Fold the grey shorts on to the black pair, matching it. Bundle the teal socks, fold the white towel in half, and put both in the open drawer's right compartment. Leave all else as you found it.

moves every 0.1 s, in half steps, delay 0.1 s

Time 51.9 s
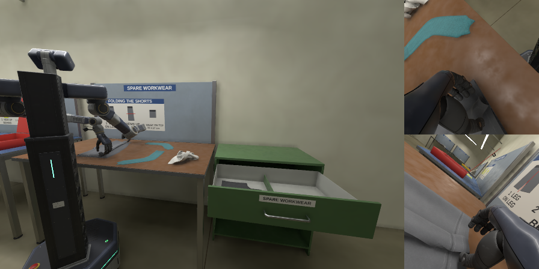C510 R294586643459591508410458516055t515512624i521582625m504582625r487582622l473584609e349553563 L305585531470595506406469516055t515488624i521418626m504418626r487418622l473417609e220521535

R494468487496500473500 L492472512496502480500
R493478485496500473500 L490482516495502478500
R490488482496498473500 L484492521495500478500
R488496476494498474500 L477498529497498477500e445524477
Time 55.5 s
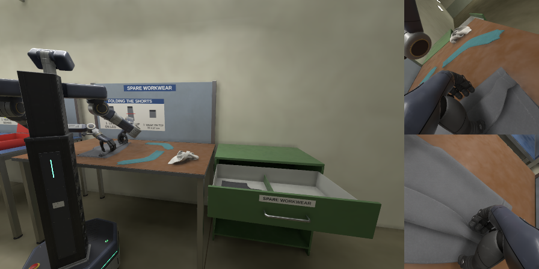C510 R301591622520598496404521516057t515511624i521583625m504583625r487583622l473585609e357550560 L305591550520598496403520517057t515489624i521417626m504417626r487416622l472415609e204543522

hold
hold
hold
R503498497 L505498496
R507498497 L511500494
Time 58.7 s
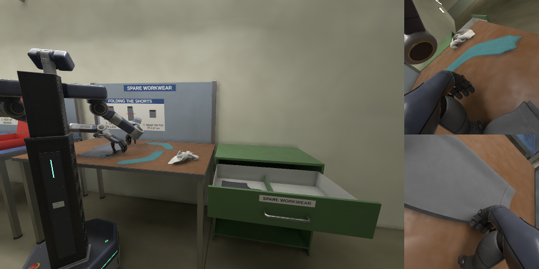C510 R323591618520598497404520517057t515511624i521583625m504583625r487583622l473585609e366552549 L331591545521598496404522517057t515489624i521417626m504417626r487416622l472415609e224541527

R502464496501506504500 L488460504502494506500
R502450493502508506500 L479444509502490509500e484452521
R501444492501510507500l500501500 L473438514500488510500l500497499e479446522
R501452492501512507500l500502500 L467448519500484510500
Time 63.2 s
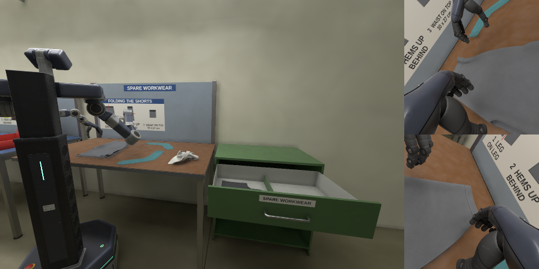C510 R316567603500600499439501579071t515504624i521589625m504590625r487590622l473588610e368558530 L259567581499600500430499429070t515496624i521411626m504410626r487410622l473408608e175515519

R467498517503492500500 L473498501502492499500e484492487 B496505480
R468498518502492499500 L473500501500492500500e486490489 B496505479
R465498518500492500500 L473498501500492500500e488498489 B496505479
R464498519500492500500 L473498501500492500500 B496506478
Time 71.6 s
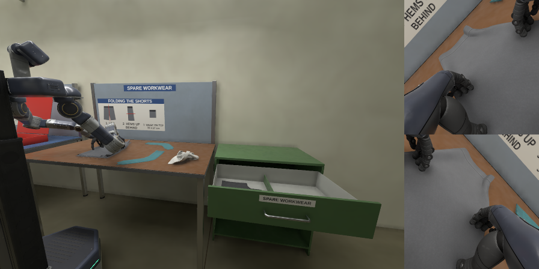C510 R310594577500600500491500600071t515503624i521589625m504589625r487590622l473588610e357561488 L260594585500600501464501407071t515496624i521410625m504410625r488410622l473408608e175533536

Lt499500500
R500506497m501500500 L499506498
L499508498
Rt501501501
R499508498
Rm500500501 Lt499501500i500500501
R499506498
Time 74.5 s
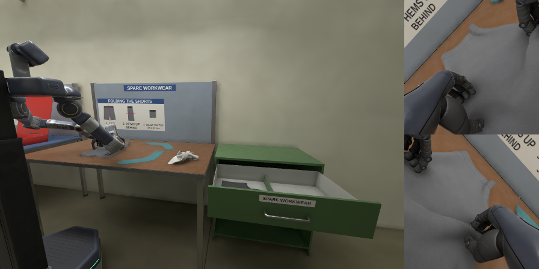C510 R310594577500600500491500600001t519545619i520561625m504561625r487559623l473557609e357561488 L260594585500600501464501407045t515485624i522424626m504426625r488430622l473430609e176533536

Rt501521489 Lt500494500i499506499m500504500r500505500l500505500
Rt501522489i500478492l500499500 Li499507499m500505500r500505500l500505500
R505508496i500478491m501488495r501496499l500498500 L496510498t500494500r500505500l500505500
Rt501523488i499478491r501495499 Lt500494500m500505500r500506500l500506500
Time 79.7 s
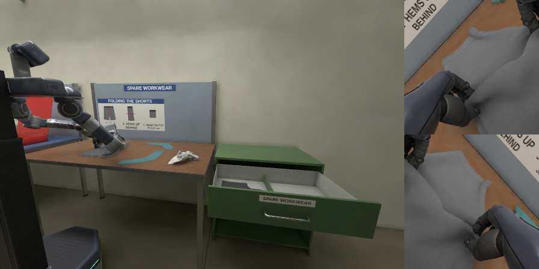C510 R310591577500600499491501600000t519544621i516560626m504557626r488551622l472552609e357560490 L260591585500600501465500406003t516462624i521443626m504445626r488450622l472450610e175531536

R500464497i503475489r500498500 L499464498i499524489m501512494
R502466499 L499464498e496476508
R502466499m501488494 L500464500498500501500m500513494
R499466498t498528485 L502464499
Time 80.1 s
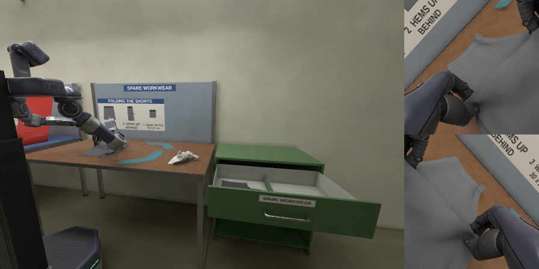C510 R310584577500600500492501600000t523544621i522559627m503556626r488549622l472551609e358558492 L260585585500600501465500406003t517461624i521442627m505445626r488450622l472450610e175528538

R499466498i496475489 L500466497r500502499
R499464498 L500464497t504464481i498525489l500501500
R499464498i496474489e510478518 L499464498
R500466497l500499500 L502466499499500498500r500502500
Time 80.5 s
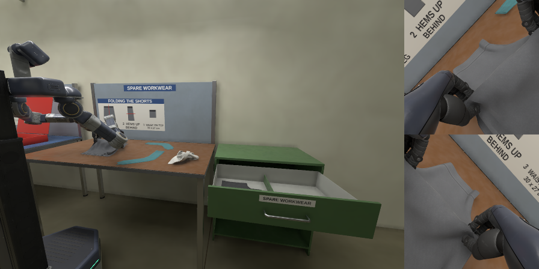C510 R310577577500600499492501600000t523544622i523560627m503555625r488549622l472551609e359555495 L260577585499600500465500406002t517461624i521442627m503445626r487451622l472450610e175524539

R500466497m502489494 L502466499
R499466498t498529484r500499500 L502466499t503463480e501478507
R499466498 L500466497
R500466497m501488494 L500464497
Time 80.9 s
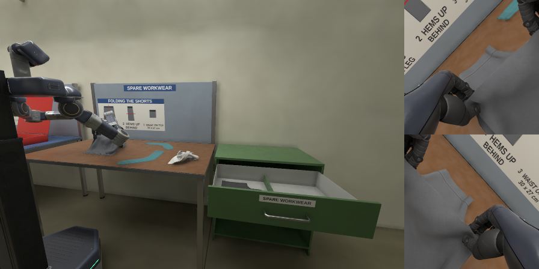C510 R310569577500600499492501600000t523544622i521560627m504555625r488548622l472550609e361551499 L260570585500600499465499406003t517462624i522443627m503445626r487451622l472451610e174520540

R500466497i498473488 L500466497
R499474498 L500474497
R502482499 L499482498498500501500
R500490497
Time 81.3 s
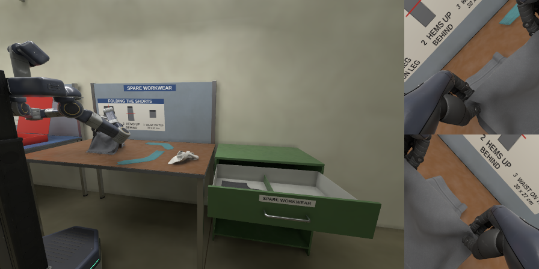C510 R310562577500600500492500600000t523544622i521560627m504554625r488548622l472550609e361548502 L261563585500600499465499406003t517462624i522443627m503445626r487451623l472451610e174516541

hold
L500498497
hold
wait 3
R500490500 L499490498
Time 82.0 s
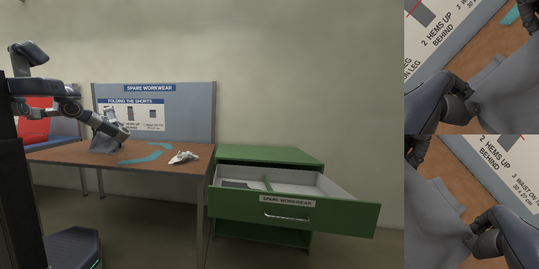C510 R310562577500600499492501600000t522544622i521560627m504554625r488548622l472550609e361547502 L261562585499600499465499406003t517462624i522443627m503445626r487451623l472451610e175516541

R499480498 L499480498
R500470497 L500470497e501482504
R500462497 L500462497e502474506
R500460497 L500458497
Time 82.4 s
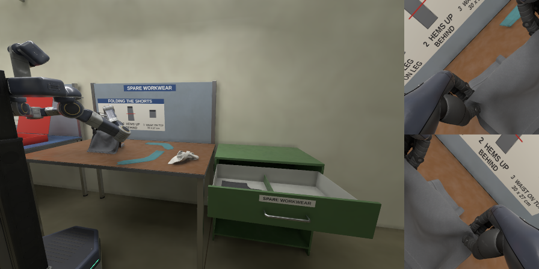C510 R310557577500600499492501600000t522544622i521560627m504554625r488548622l472550609e362544505 L261557585499600499465499406003t517462624i522443627m503445626r487451623l472451610e175512542

R499460498 L500460497
R499460498e505470519 L500460497502500499500
R500460497 L500462497
R500462497 L497460497
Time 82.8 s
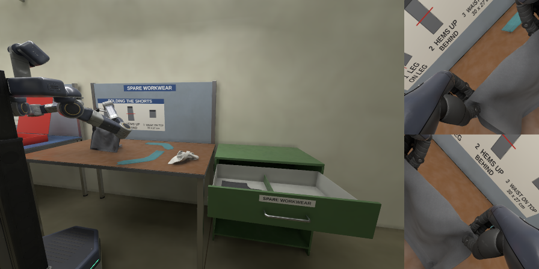C510 R310548577500600500492500600000t522544622i521560627m504554625r488548622l472550609e363539509 L261548585500600499465499406003t517462624i522443627m503445626r487451623l472451610e175509542

R500462497 L499460496
R500460497 L499460498
R499460498 L500460497e504476505
R499460498e499486511 L500460497e504474502
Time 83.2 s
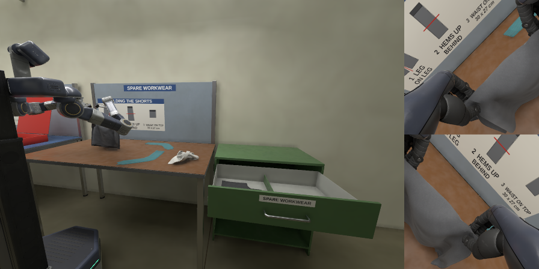C510 R310541577500600500492500600000t522544622i521560627m504554625r488548622l472550609e362535512 L261541585500600499465499406003t517462624i522443627m503445626r487451623l472451610e175506543

R500460497e501472514 L500460497e504478505
R500462497e501468514 L500462497e506480501
R500462497 L500460497
R500460497 L500460497
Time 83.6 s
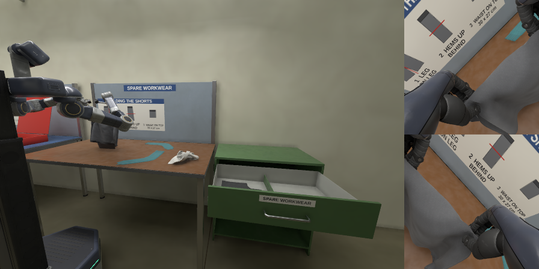C510 R310532577500600499492501600000t522544622i521560627m504554625r488548622l472550609e362528516 L261532585500600499465499406003t517462624i522443627m503445626r487451623l472451610e176499543

R500460497 L500460497
R499460498 L500460497
R499462498 L499460498
R500460497e506460508 L497460497503500500500
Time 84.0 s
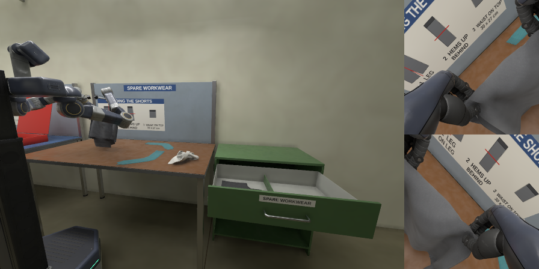C510 R310523577500600499492501600000t522544622i521560627m504554625r488548622l472550609e361522519 L261523585500600499465499406003t517462624i522443627m503445626r487451623l472451610e178495544

R500460497e517446502 L499460496
R500460497502500499500e517446499 L500460497e508476501
R500460497e512452498 L500460497e507474499
R500462497e506458501 L500460497e507476499
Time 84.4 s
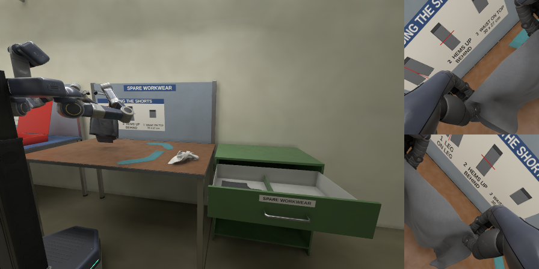C510 R310515577501600500491500600000t522544622i521560627m504554625r488548622l472550609e364510519 L261515585500600501465501406003t517462624i522443627m503445626r487451623l472451610e179490543

R500462497e503458500 L500462497
R500470497e506464498 L499470496
R500480497e505474496 L500478497e503496500
R500488497e503488497 L500488497
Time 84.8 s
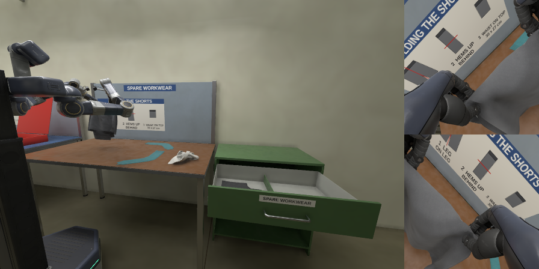C510 R310508577501600500491500600000t522544622i521560627m504554625r488548622l472550609e365503518 L261508584500600501465501406003t517462624i522443627m503445626r487451623l472451610e180487543

hold
hold
hold
hold
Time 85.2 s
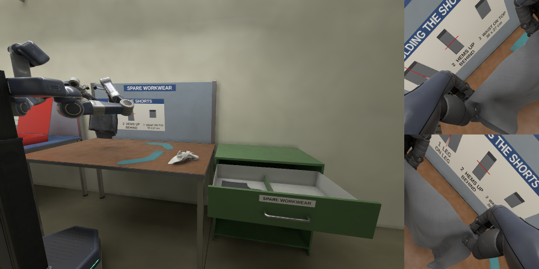C510 R310507577501600500491500600000t522544622i521560627m504554625r488548622l472550609e365502518 L261507584500600501465501406003t517462624i522443627m503445626r487451623l472451610e180486543

hold
hold
hold
hold
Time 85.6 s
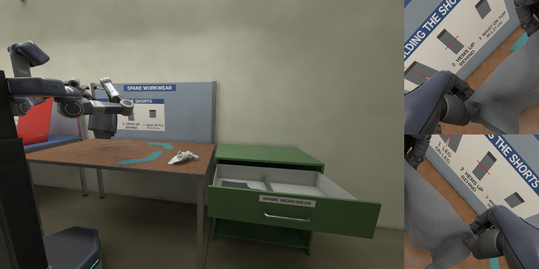C510 R310507577501600500491500600000t522544622i521560627m504554625r488548622l472550609e365502518 L261507584500600501465501406003t517462624i522443627m503445626r487451623l472451610e180486543

hold
hold
hold
hold
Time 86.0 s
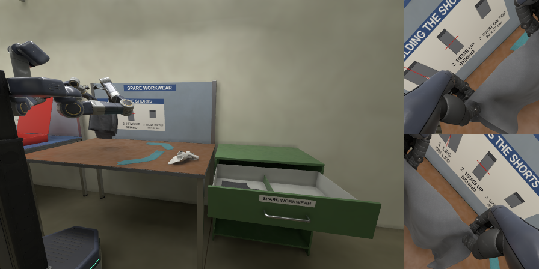C510 R310507577501600500491500600000t522544622i521560627m504554625r488548622l472550609e365502518 L261507584500600501465500406003t517462624i522443627m503445626r487451623l472451610e180486543

hold
hold
hold
hold
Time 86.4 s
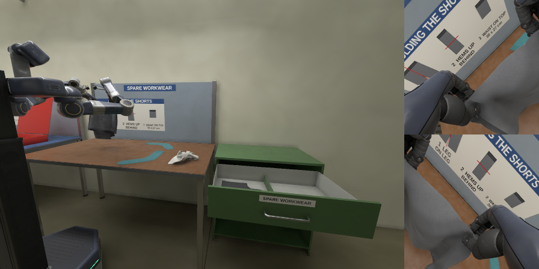C510 R310507577501600500491500600000t522544622i521560627m504554625r488548622l472550609e365502518 L261507584500600501465500406003t517462624i522443627m503445626r487451623l472451610e180486543

hold
hold
hold
hold
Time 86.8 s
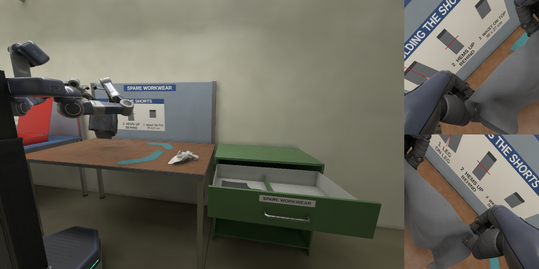C510 R310507577501600500491500600000t522544622i521560627m504554625r488548622l472550609e365502518 L261507584500600501465500406003t517462624i522443627m503445626r487451623l472451610e180486543

hold
hold
hold
hold
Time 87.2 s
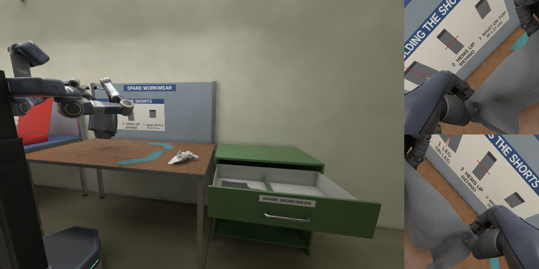C510 R310507577501600500491500600000t522544622i521560627m504554625r488548622l472550609e365502518 L261507584500600501465500406003t517462624i522443627m503445626r487451623l472451610e180486543

hold
Le509524511
Le517540517
Le517534515
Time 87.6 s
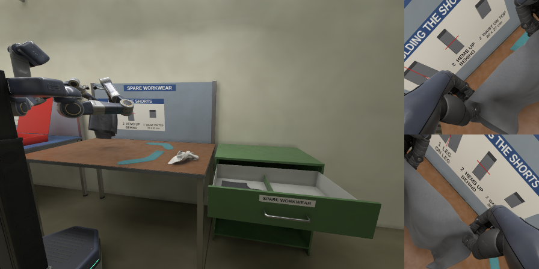C510 R310507577501600500491500600000t522544622i521560627m504554625r488548622l472550609e365502518 L261507584500600501465501406003t517462624i522443627m503445626r487451623l472451610e181488544

hold
hold
hold
hold
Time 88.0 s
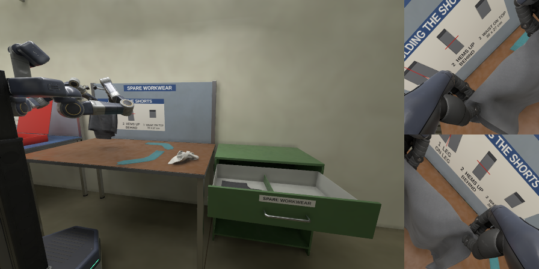C510 R310507577501600500491500600000t522544622i521560627m504554625r488548622l472550609e365502518 L261507584500600501465501406003t517462624i522443627m503445626r487451623l472451610e183492546

B500498500
B499494500
B499490500
B498486500
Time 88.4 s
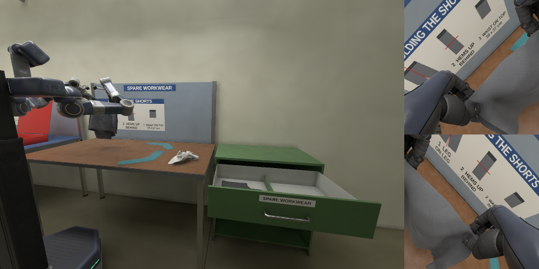C510 R311507577501600500491500600000t522544622i521560627m504554625r488548622l472550609e368502517 L262507584500600500465501406003t517462624i522443627m503445626r487451623l472451610e185492545

B498482500
B497478500
B497474501
B496471501
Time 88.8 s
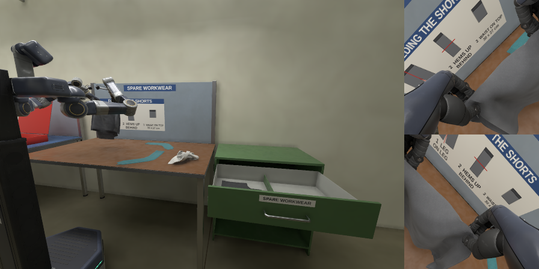C510 R318507575501600500491500600000t522544622i521560627m504554625r488548622l472550609e374502515 L269507582500600501465501406003t517462624i522443627m503445626r487451623l472451610e191492543

B496467500
B495464500
B495460501
B494457501
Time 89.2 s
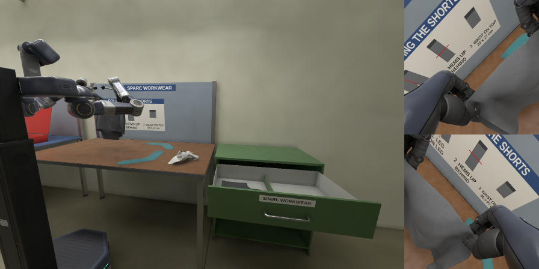C510 R334507570501600500491500600000t522544622i521560627m504554625r488548622l472550609e392502510 L285507577500600501465501406003t517462624i522443627m503445626r487451623l472451610e209492537

B494454501
B494452501
L500498497 B494448501
B493445500
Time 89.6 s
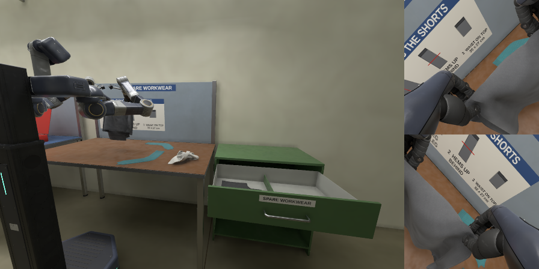C510 R353507564501600500491500600000t522544622i521560627m504554625r488548622l472550609e413502504 L304507571500600501465501406003t517462624i522443627m503445626r487451623l472451610e230492531

B492443500
B492441501
B492438501
B492436501
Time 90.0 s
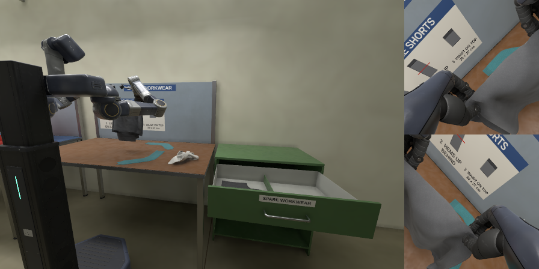C510 R375507557501600500491500600000t522544622i521560627m504554625r488548622l472550609e431502498 L326507564500600501465500406003t517462624i522443627m503445626r487451623l472451610e249493525

B492435501
B492433501
B491432501
B491430501
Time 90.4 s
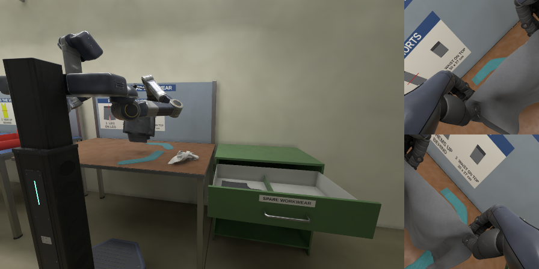C510 R403507549501600500490500600000t522544622i521560627m504554625r488548622l472550609e459502490 L354507556500600501466501406003t517462624i522443627m503445626r487451623l472451610e276492516

B491429501
B491428501
B491428501
B491428501
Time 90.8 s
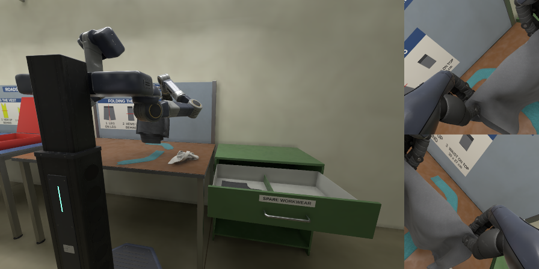C510 R433507540501600500490500600000t522544622i521560627m504554625r488548622l472550609e489502482 L384507547500600501466501406003t517462624i522443627m503445626r487451623l472451610e307492507

B491428501
B491428501
B491428501
B490428501
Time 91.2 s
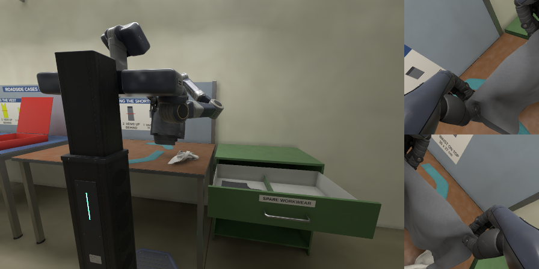C510 R468507530501600500490500599000t522544622i521560627m504554625r488548622l472550609e528502471 L418507537500600501466501406003t517462624i522443627m503445626r487451623l472451610e345492495

B491428501
B491430501
B491431501
B491432501
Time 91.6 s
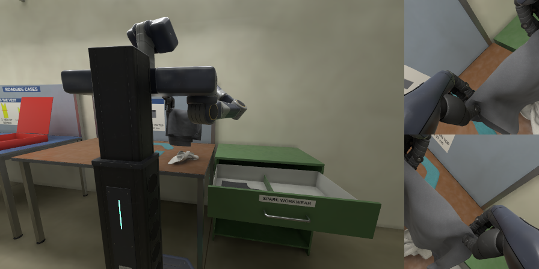C510 R495507522501600500489500599000t522544622i521560627m504554625r488548622l472550609e551502464 L445507529500600501466501406003t517462624i522443627m503445626r487451623l472451610e368492489

B492434501
B492436501
B492437501
B492439501
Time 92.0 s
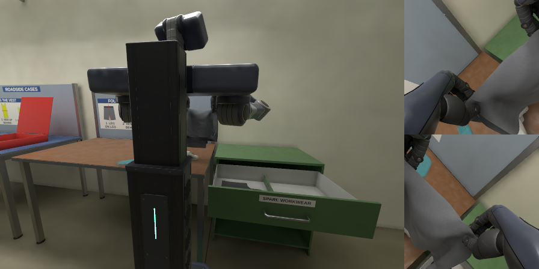C510 R526507513501600500489500599000t523544622i521560627m504554625r488548622l472550609e586502454 L477507520500600501467500406003t517462624i522443627m503445626r487451623l472451610e403492478

B493442501
R497498497 B493445501
B493447501
B494450501
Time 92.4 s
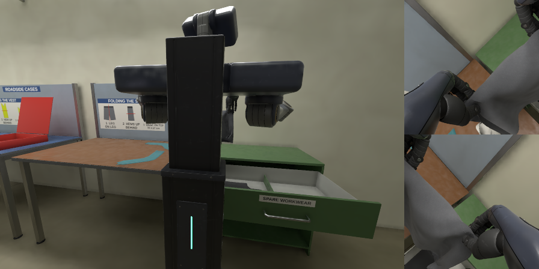C510 R548507507500600500489500599000t523544622i521560627m504554625r488548622l472550609e605502449 L499507513500600501467501406003t517462624i522443627m503445626r487451623l472451610e422492473

B494453501
B494456501
B495459500
B495462500
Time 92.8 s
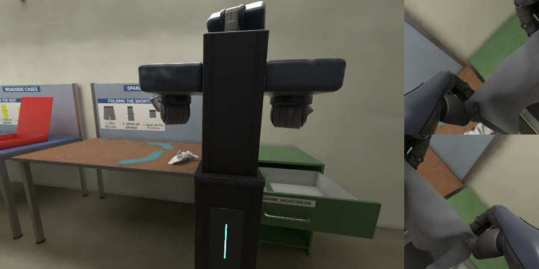C510 R568507502500600500489500599000t523544622i521560627m504554625r488548622l472550609e625502444 L519507508500600501467500405003t517462624i522443627m503445626r487451623l472451610e442492467

B495466501
B496469501
B497473500
B497477500
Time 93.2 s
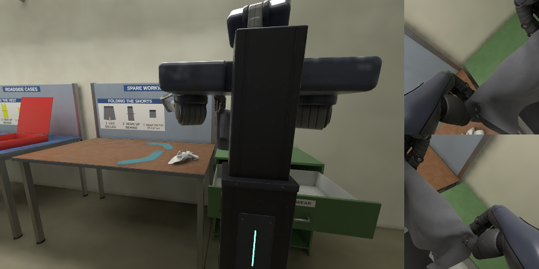C510 R585507497500600500488500599000t523544622i521560627m504554625r488548622l472550609e643502439 L535507503500600501467501405003t517462624i522443627m503445626r487451623l472451610e460492462

B498481500
B498484500
B498488500
B499492501
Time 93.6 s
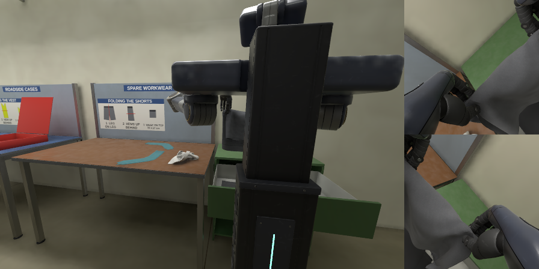C510 R593507495500600500488500599000t523544622i521560627m504554625r488548622l472550609e650502437 L543507501500600501467500405003t517462624i522443627m503445626r487451623l472451610e467492460

hold
hold
hold
hold
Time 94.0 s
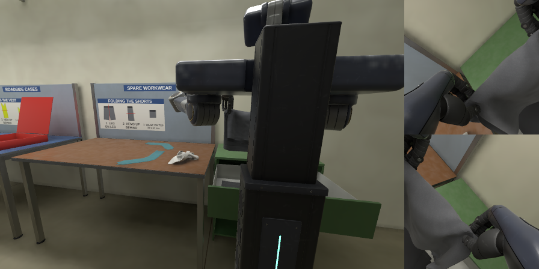C510 R594507495500600500488500599000t523544622i521560627m504554625r488548622l472550609e651502437 L544507500500600501468501405003t517462624i522443627m503445626r487451623l472451610e468492459

hold
hold
hold
hold
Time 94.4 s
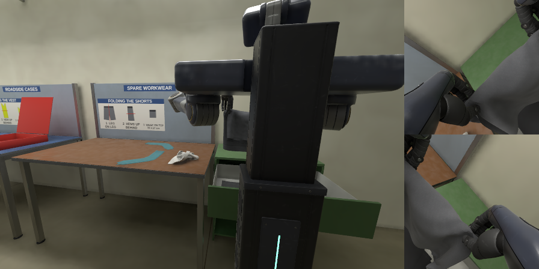C510 R593507495501600500488500599000t523544622i521560627m504554625r488548622l472550609e651502437 L544507500500600501468501405003t517462624i522443627m503445626r487451623l472451610e468492459

hold
hold
hold
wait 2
R500508500 L501508502
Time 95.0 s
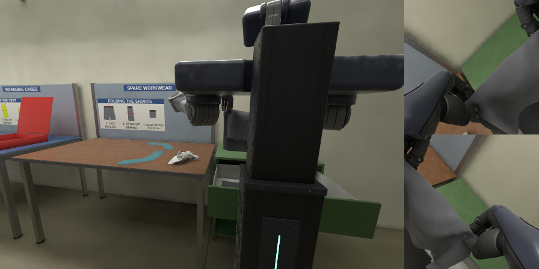C510 R593507495501600500488500599000t523544622i521560627m504554625r488548622l472550609e651502437 L544507500500600501468501405003t517462624i522443627m503445626r487451623l472451610e468492459

R501520504504502499500 L502520509503502500500
R503532510507502499500 L503530516506502501500
R506538513507502499500 L504538520507502499500
R504540512506502501500 L505542519507504499500
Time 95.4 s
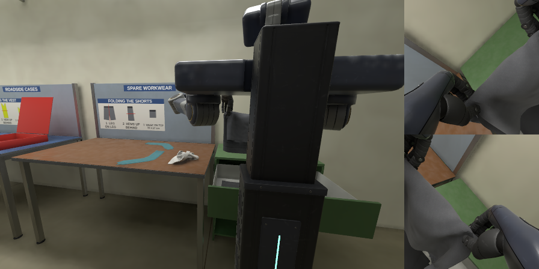C510 R594513497501600503489497599000t523544622i521560627m504554625r488548622l472550609e652507436 L545512504500600503467503406003t517462624i522443627m503445626r487451623l472451610e467497460

R503540513506504501500 L504542517507504499500
R503542513507504499500 L504540517506502498500e493526498
R504542512507502499500 L504542517506502498500m502513493
R503542510507502499500e510526487 L501542517507502499500
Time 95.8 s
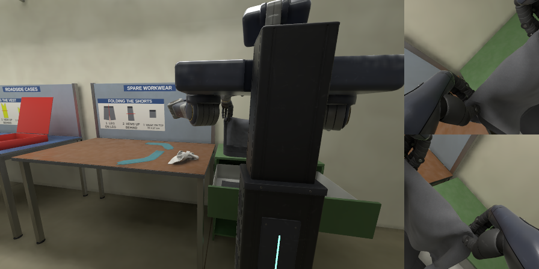C510 R595522501501600508492492599000t522544622i521560627m504554625r488548622l472550609e653515434 L546522508501600508464508407003t517461624i522443627m503445626r487451623l472451610e465504459

R503542510507502499500 L503542516507502499500
R504542512507502499500 L503542516507502499500
R502542512507504499500 L503542516507504499500
R502544512507504499500 L503544513507504499500
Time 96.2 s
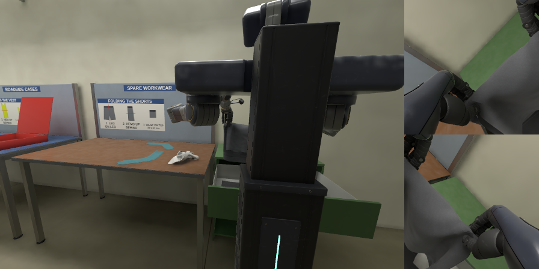C510 R595531503502599512493488599000t522544622i521560627m504554625r488548622l472550609e655519432 L546531512502599512463512408002t517461624i522443627m503445626r487451623l472451610e465509458

R503544510507502499500 L503544513507502499500e495526494
R503542510507502499500 L502542512507502499500e494526492
R502542509509502498500 L502542512509500498500e497528493
R500544510509500498500 L502544512509500498500
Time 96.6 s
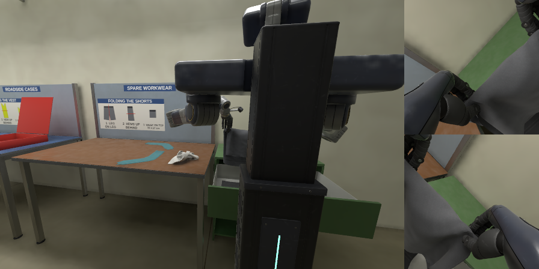C510 R596541507503598517495483598000t522544622i521560627m504554625r488548622l472550609e655526429 L547541516503598517461517410002t517461624i522443627m502445626r487451623l472451610e464515457

R500544510509500498500 L502544512509500498500
R503544510509500498500 L500544510510500500500
R502546509510500500500e500528482 L502546509510500500500
R502546509510500500500 L502546509509500498500
